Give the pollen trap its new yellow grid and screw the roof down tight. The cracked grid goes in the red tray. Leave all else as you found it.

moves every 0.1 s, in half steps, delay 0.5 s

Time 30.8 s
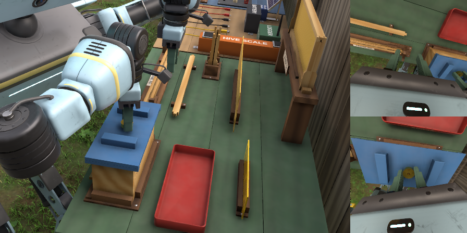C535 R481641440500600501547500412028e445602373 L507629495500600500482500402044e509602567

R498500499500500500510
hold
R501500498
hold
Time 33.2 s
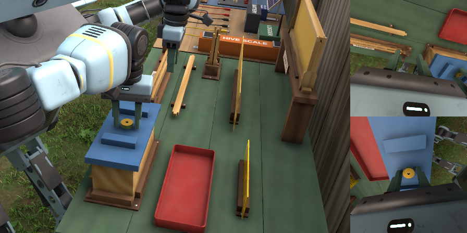C535 R480641440500600500403500526038e439584374 L507629495500600500482500402044e509602567

R500500500500610500500
R500500500500608500500e484462516
R500498500500608500500
R499498502500606500500
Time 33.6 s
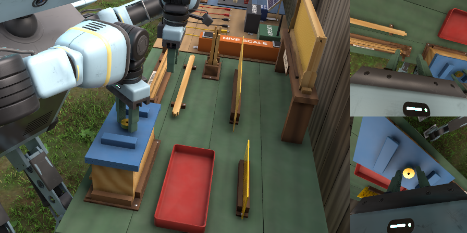C535 R480641440500600500453500588038e437578376 L507629495500600500482500402044e509602567

R499500502500606500500
R500500500500608500500
R500500500500608500500
R500500500500608500500e481462535
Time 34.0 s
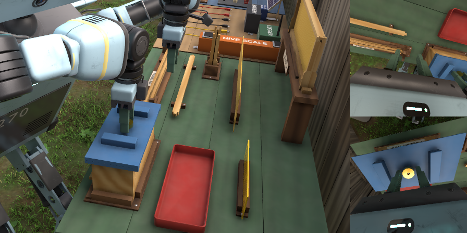C535 R481641440500600500534500594038e434570379 L507629495500600500482500402044e509602567

R500500500500606500500
R500500500500576500500
R500500500500532500500
hold
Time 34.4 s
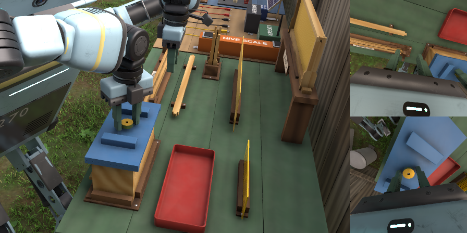C535 R480641440500600500592500540038e431563384 L507629495500600500482500402044e509602567

hold
R500500500500500500462
hold
hold
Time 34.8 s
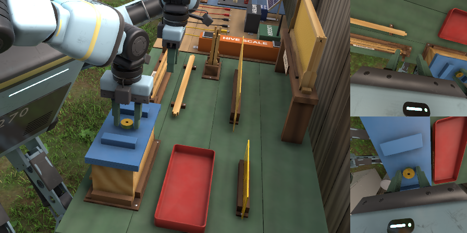C535 R481641440500600500597500477038e428558390 L507629496500600500482500402044e509602567

hold
R498500499500498500500
R498500499499466502500e517530468
R497500501499422502500e538574434
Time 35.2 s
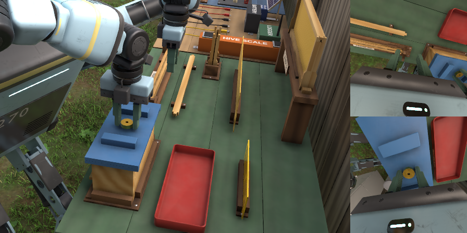C535 R481641440500600500597500476028e428558390 L507629495500600500482500402044e509602567

R500500500502398501500e539582437
R500500500502392501500
R500500500500390500500
R502500501500392500500
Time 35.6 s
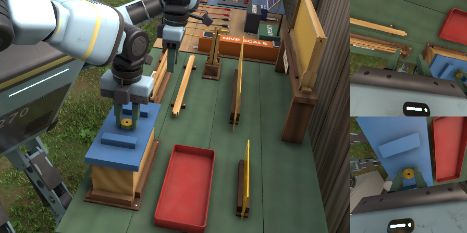C535 R480641440500600499600500495028e429560387 L507629496500600500482500402044e509602567

R502500501502390501500
R502500501500392500500
R500500500500392500500
R500500500500390500500
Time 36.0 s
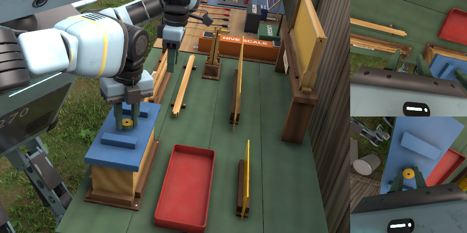C535 R480641440500600500579500561028e435574378 L507629495500600500482500402044e509602567

R500500500500390500500
R502500501499390502500e509524496
R501500503499392502500e504510500
R501500503500394500500
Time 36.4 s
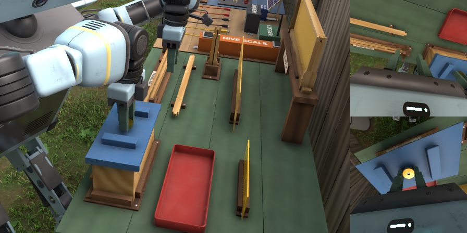C535 R480641440500600500509500600028e438581374 L507629495500600500482500402044e509602567

R499500502500394500500e506520497
R499500502500394500500
R499500502500392500500
R499500502500390500500e507522499
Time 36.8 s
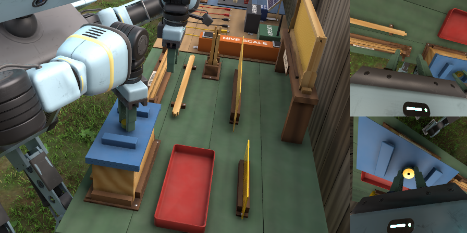C535 R480641440500600500433500574028e440586373 L507629495500600500482500402044e509602567

R499500502499390502500
R499500502499392502500
R499500502500390500500
R499500502499390502500e504516500
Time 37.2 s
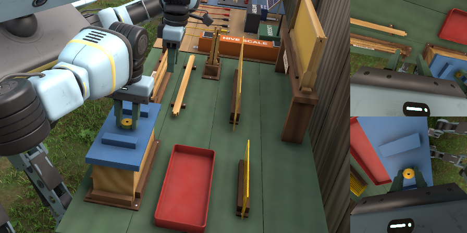C535 R481641440500600500400500502028e442592373 L507629495500600500482500402044e509602567

R497500501499390502500
R497500501499392502500
R500500500499390502500
R500500500499392502500
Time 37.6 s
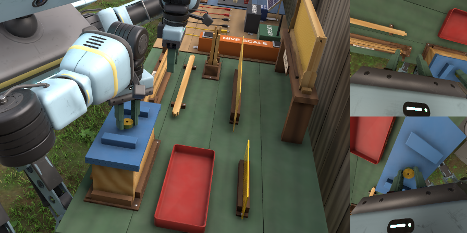C535 R481641440501600500431500428028e443596373 L507629495500600500482500402044e509602567

R498496499500420500500e500500500
R498490499500464500500
R498488499e494476499
R500490500e495474502
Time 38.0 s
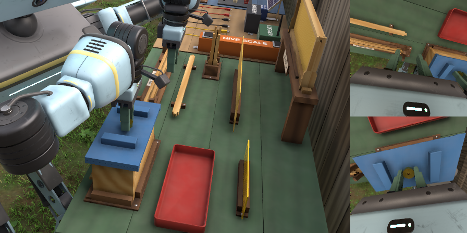C535 R481641440500600500507500400028e444600373 L507629495500600500482500402044e508602567

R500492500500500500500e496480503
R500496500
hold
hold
